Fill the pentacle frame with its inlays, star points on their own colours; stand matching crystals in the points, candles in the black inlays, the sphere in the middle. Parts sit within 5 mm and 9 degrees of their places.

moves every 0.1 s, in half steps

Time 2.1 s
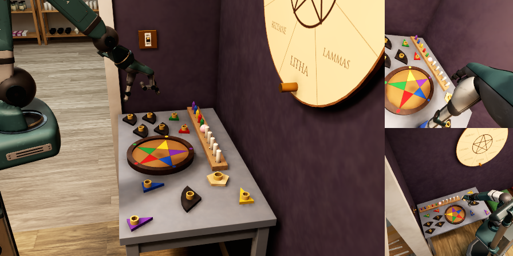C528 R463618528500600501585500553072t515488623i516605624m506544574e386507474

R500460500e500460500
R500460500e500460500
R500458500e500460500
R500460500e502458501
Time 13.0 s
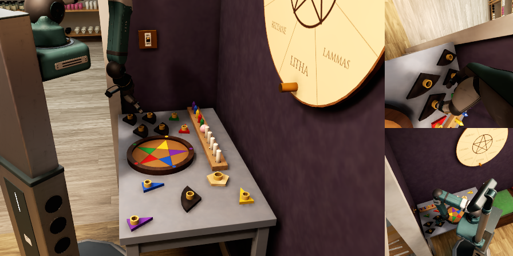C528 R446669607556582490470532590023t515521624i515573625m506544574e435530599

R496518496524484473500
R499512496515492484500
hold
hold
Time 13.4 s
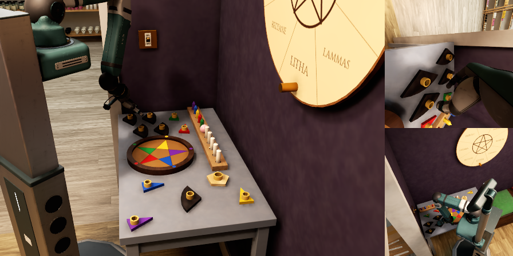C528 R446672607569572507466524591023t515521624i515573625m506544574e435540601

R500500500
hold
hold
R498502507502512511500
R499504514506526524500
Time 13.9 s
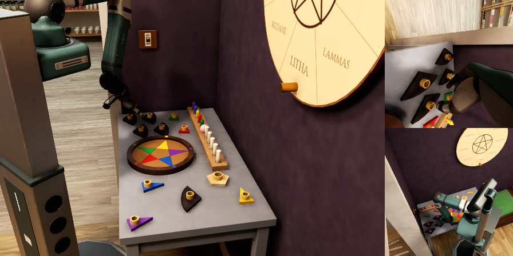C528 R446672608565576504470520593023t515521624i515573625m506544574e435540601

R501508513510538532500
R502514509511544536500
R505516506513548537500
R506516503513550537500
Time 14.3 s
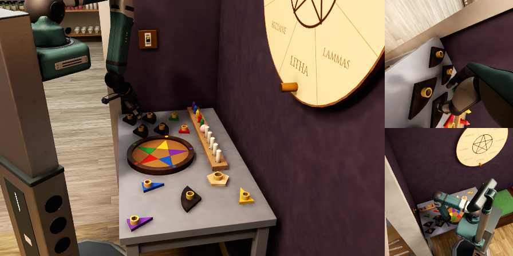C528 R446676609542591493499508600023t515521624i515573625m506544574e437538600

R506516503511550536500
R507516502511552536500
R507518502513552534500
R506522500511550533500
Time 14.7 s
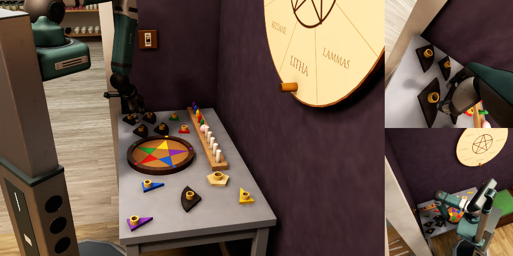C528 R446680610513599491536504593023t515521624i515573625m506544574e440539598

R506522500509542524500
R504520499506530519500
R503514497502516509500
R501504499
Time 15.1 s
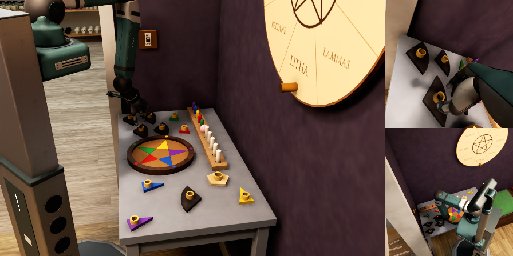C528 R446684609500600493553506585023t515521624i515573625m506544574e442543597

hold
R500500500500500500500
R500502500
R501516499
R501530499
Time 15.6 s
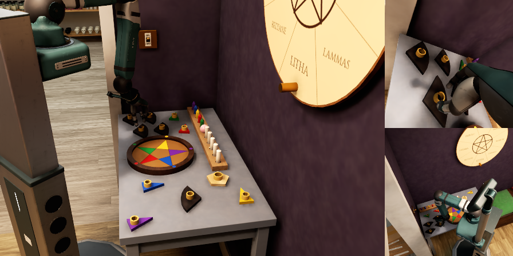C528 R446685609500600493553506585023t515521624i515573625m506544574e442544597

R501532499
R500524500t500505500i500496500
R500514500
R500506500t500505500i500496500
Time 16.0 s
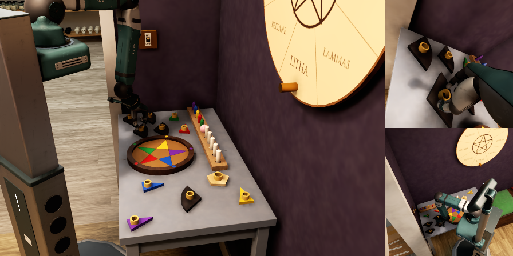C528 R447691610500600493553506585018t516524624i516570625m506544574e442549597

Rt500504500i500496500
Rt500503500i500496500
R500500500t499503500i499496500
Rt499504500i499496500
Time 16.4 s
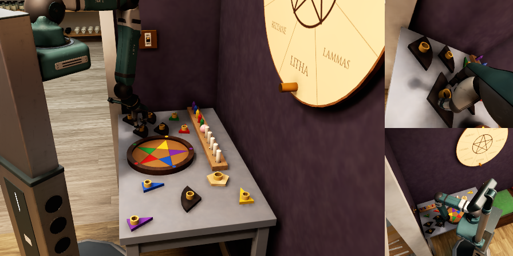C528 R446691609500600493553506585012t515528624i515566625m506544574e442550597

Rt500499500i500496500
Rt501502499i501497499
R500498500t501506498i501494498m500500497
R501486499t501509498i501494498
R503468497t500508498m500500497
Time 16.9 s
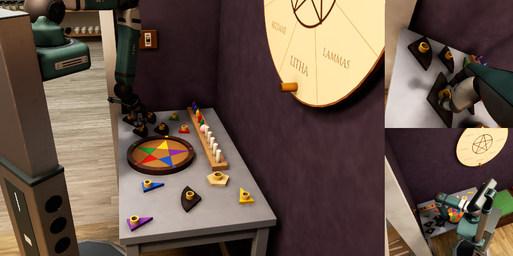C528 R447690609500600493553506585011t516528624i515564625m506544572e442549597

R512448486501504499500m500500497
R524434470500508497500m500500497
R540442444499516499500t500506499m500500497
R558460422499524499500
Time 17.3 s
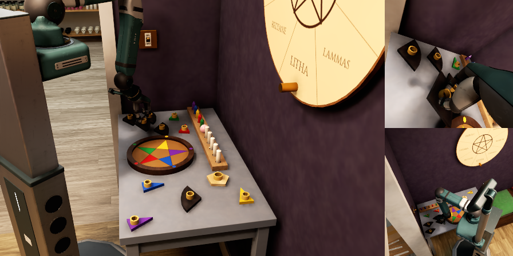C528 R451678603501600493558505581011t515529624i516565625m506544569e447537592

R569480409497528497500i501493498m500500497
R570494405496528498500
R572498404496530498500
R575500401496530496500t501507499m500500497
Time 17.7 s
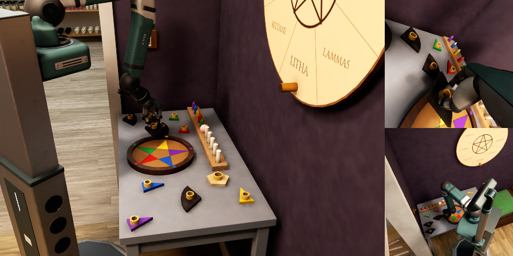C528 R466675584501600491575506566011t515528624i516564625m506544566e461535577

R576500400496530496500
R575500401497530497500
R573498402496528498500m500501499
R570500405496526498500
